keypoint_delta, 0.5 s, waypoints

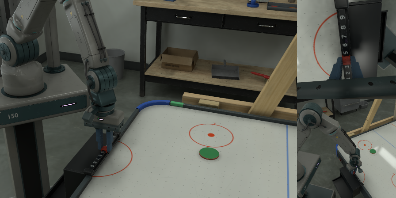R -118 660 983, 1 100 -1, -95 1 30, 18. Camera 1595, 1 45 89, 100 -2 0

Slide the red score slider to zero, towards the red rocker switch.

R522500564495501504503500501
